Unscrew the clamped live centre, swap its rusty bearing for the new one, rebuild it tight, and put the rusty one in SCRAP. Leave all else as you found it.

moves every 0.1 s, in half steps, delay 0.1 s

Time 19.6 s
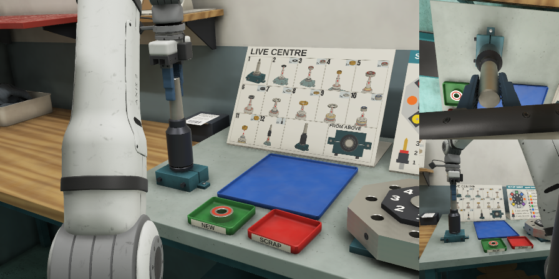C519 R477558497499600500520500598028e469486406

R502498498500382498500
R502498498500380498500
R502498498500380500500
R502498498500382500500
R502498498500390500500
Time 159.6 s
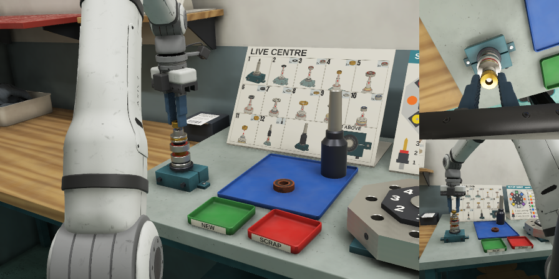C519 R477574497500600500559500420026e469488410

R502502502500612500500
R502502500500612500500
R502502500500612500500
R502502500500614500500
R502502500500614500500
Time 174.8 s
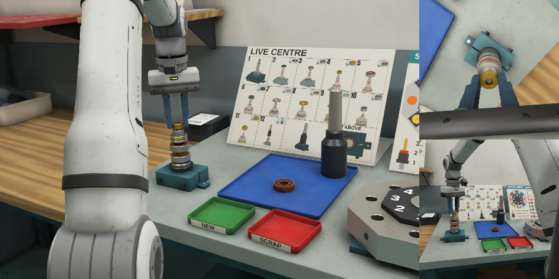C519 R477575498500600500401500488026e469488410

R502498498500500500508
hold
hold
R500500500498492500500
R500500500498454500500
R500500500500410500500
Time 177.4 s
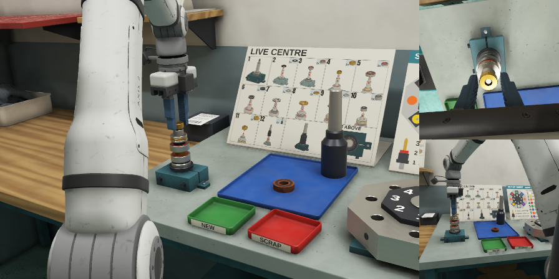C519 R478575498500600500549500587034e469488410

R500498500500382500500
R500500500500382500500
R500500500500382500500
R500500500500382500500
R500500500500382500500
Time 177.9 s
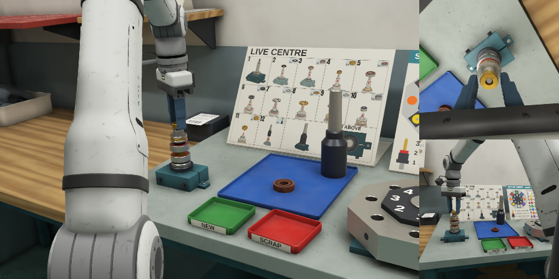C519 R478575498500600500440500580034e469488410

R500500500500390500500
R500498500500430500500
R500498500500472500500
hold
R500500500500500500466
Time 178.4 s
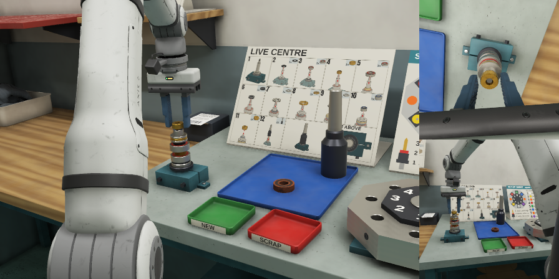C519 R478575498500600500405500530034e469488410

hold
hold
hold
R500500500500508500500
R500500500500546500500
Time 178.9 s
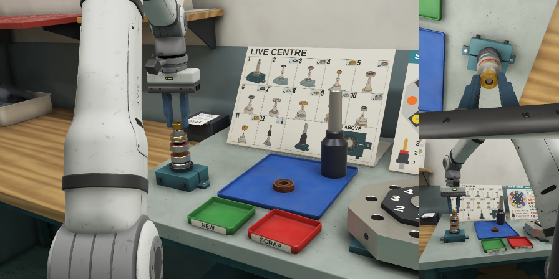C519 R478575498500600500405500530026e469488410

R500500500500590500500
R500500500500612500500
R500500500500616500500
R500500500500618500500
R500500500500618500500
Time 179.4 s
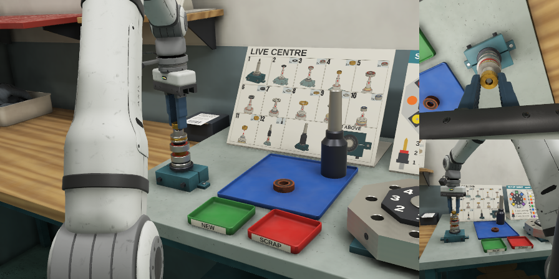C519 R478575498500600500458500591026e469488410

R500500500500618500500
R500500500500618500500
R500500500500618500500
R500500500500618500500
R500500502500618500500
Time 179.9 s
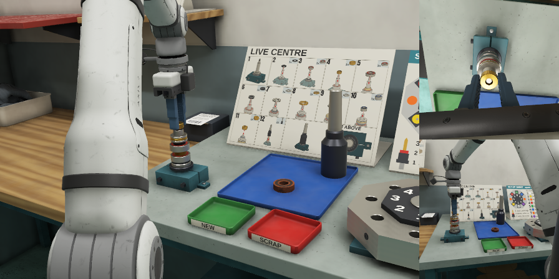C519 R478575497500600500549500587026e469488410

R500500502500618500500
R500500502500618500500
R500500502500618500500
R500500502500618500500
R502500502500616500500
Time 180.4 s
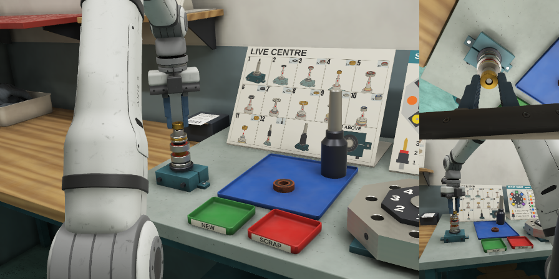C519 R477575497500600500600500501026e469488410

R502500502500616500500
R502500502500618500500
R502500502500618500500
R502500502500618500500
R502500502500618500500
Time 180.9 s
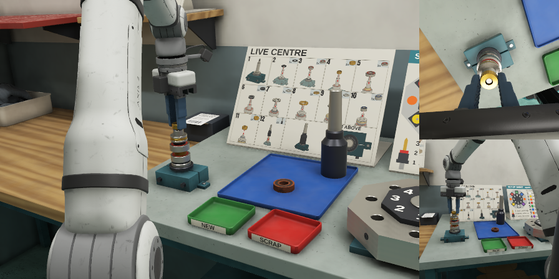C519 R477575497500600500542500409026e469488410

R502500502500618500500
R502500500500618500500
R502500500500618500500
R502500500500618500500
R502500500500618500500
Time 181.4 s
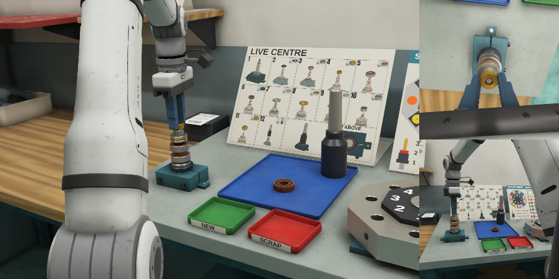C519 R477576498500600500451500413026e469488410

R502500500500618500500
R502500500500610500500
R502500500500570500500
R502500500500528500500
hold
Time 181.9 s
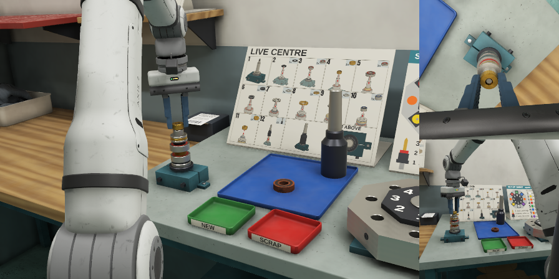C519 R477576498500600500401500488026e469488410

hold
R502500498500498500510
R502500498500498500508
hold
R500500500500500500500
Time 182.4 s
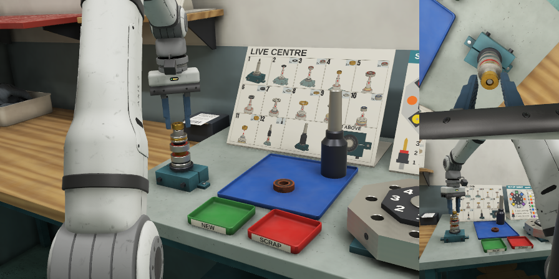C519 R478576497500600500401500488036e469488410

R498500500500492500500
R500500500500456500500
R500498500500414500500
R500498500500392500500
R500500500500388500500
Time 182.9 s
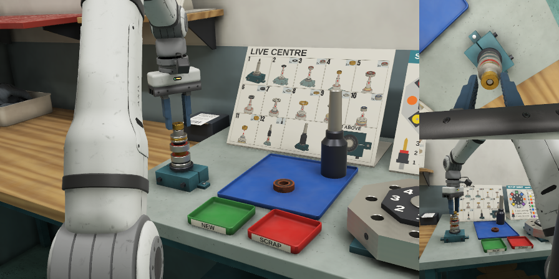C519 R478576498500600500418500442034e469488410

R500500500500386500500
R500500500500386500500
R500500500500388500500
R500500500500388500500
R500500500500386500500
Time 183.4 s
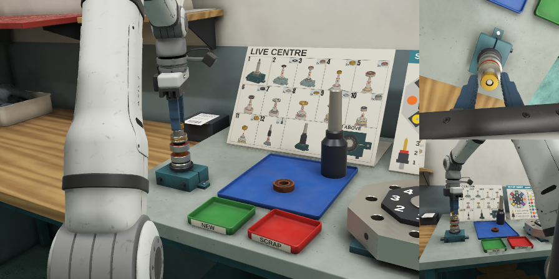C519 R478576498500600500505500400034e469488410

R500498500500386500500
R500498500500388500500
R500500500500388500500
R500500500500386498500
R500500500500386498500
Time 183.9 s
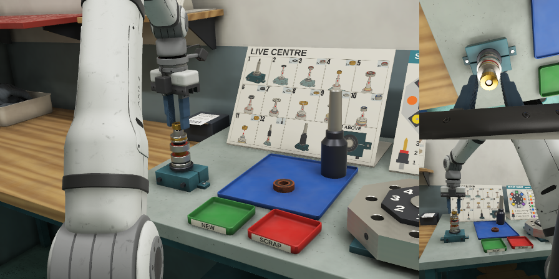C519 R478576498500600500587500451034e469488410

R498500498500388500500
R500500498500388500500
R500498500500386500500
R500498500500386500500
R500500500500388500500
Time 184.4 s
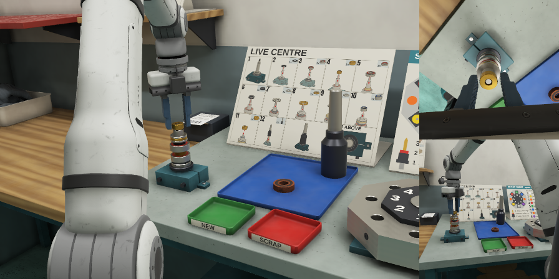C519 R478575498500600500592500539034e469488410

R500500500500388500500
R500500500500386500500
R500500500500386500500
R500500500500388498500
R500500500500388498500
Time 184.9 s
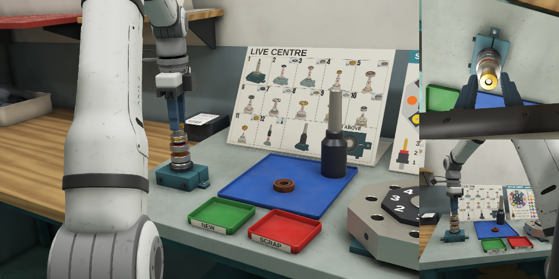C519 R478576498500600500507500600034e469488410

R500500500500386500500
R500500500500386500500
R500498500500388500500
R500498500500394500500
R500500500500432500500
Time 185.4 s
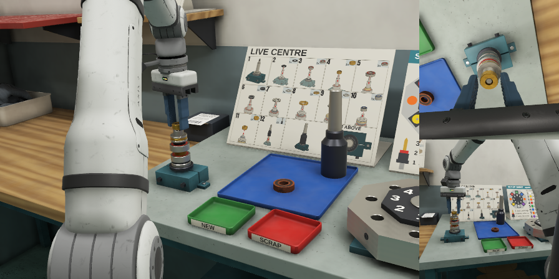C519 R478576498500600500420500560034e469488410

R500500500500472500500
hold
R500498500500500500466
R500500498
hold
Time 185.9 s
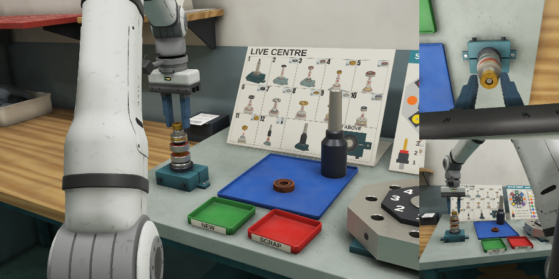C519 R478576498500600500413500550027e469488410

hold
R500500498500508500500
R500500498500546500500
R500500498500586500500
R500500498500610500500
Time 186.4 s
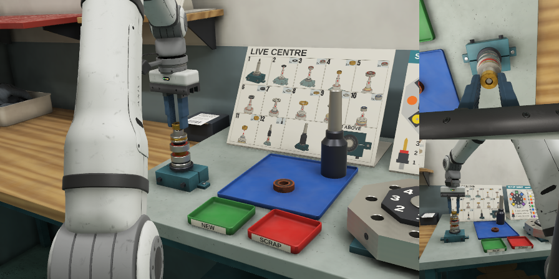C519 R478576498500600500432500573026e469488410

R500500500500614500500
R500500500500614500500
R500500500500614500500
R500500500502614500500
R500500500502614500500
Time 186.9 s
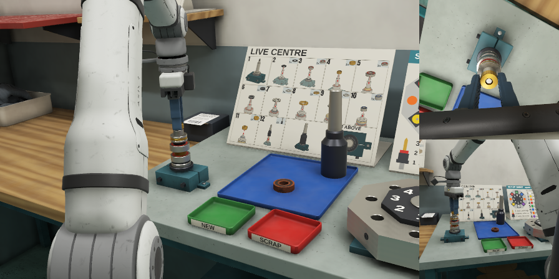C519 R478576497500600500517500599026e469488410

R500500500500614500500
R500500502500614500500
R500500502500614500500
R500500502502614500500
R500500502502614500500
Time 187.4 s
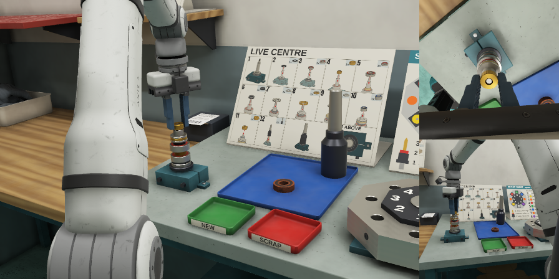C519 R478576497500600500596500528026e469488410

R500500502500614500500
R502500502500614500500
R502500502500614500500
R502500502500614500500
R502500502500614500500
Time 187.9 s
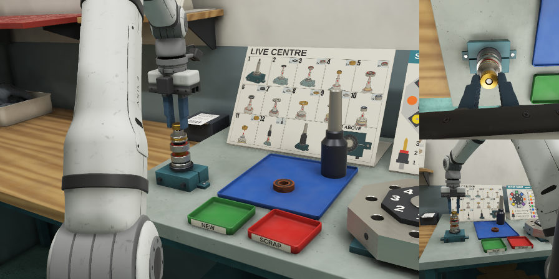C519 R477576497500600500581500441026e469488410

R502500502500614498500
R502500502500616498500
R504500502500616500500
R504500502500614500500
R504500500500614498500
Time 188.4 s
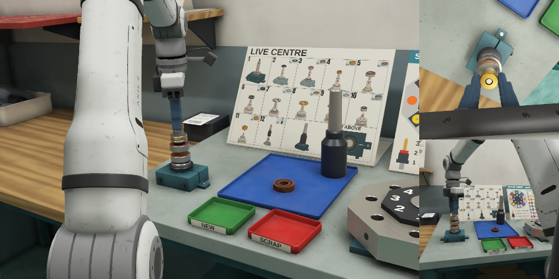C519 R477576498499600500492500400026e469488410

R504500500500610498500
R502500500500592500500
R500500502500574500500
R500500502500564500500
R500500502500560500500
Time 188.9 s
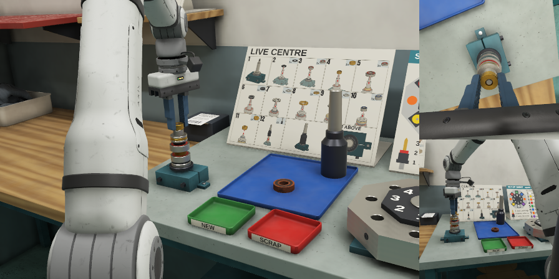C519 R477576497500600499422500437025e469488410

R502500500502562500500
R502500500500558500500
R502500500500538500500
hold
hold
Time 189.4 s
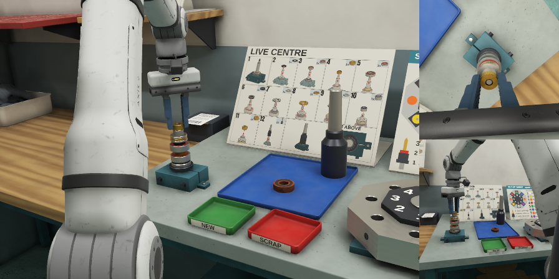C519 R477576497500600500403499475025e469488410

hold
R502500500500500498511
hold
hold
hold
R498492500500494500500
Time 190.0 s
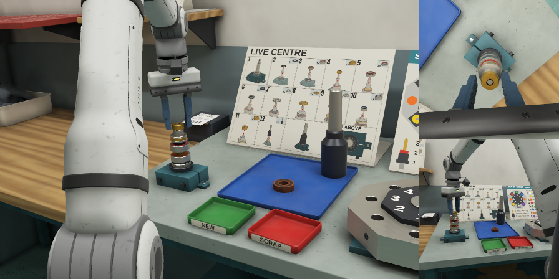C519 R478576498500600500403500475036e469488410

R500478500500488500500
R510466499500478500510
R528462498500470500500
R552466499500464500500
R574474498500462500500
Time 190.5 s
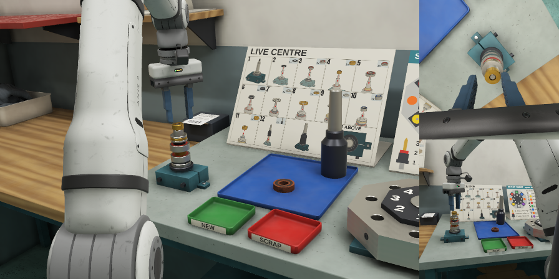C519 R480570497500600500408500462040e470487409

R584480495500460500500
R586480495500460500500
R586480497500460500500
R588478497500458500500
R588480497500458500500
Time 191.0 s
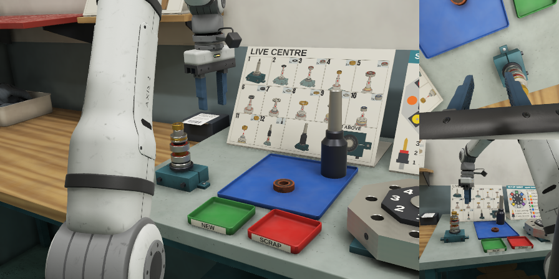C519 R503564496500600500429500429046e479488409

R586480495500460498500
R586480497500460498500
R586478497500460500500
R588480497500460500500
R588480495500460500500
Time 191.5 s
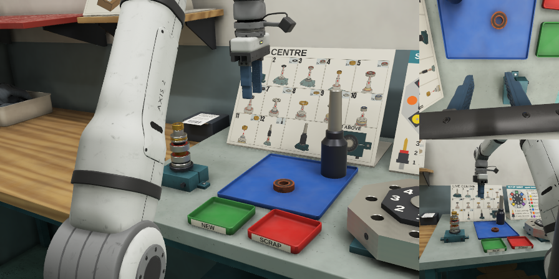C519 R523559496500600500456500410046e486491411

R586480495500458498500
R586480497500460498500
R586484497500460498500
R588488497500460500500
R588492495500460500500
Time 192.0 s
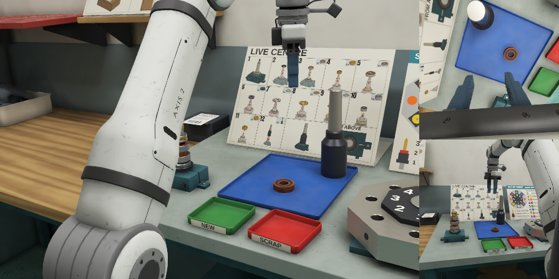C519 R548553495500600500495500400046e500499417

R586496497500460500500
R572500498500466498500
R556502497500474498500
R534502498500484500500
hold
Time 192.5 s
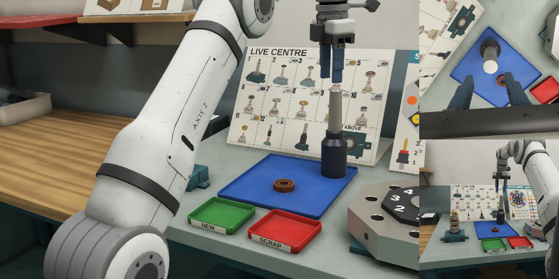C519 R566553494500600500524500403046e511509421

hold
hold
hold
hold
R500518498
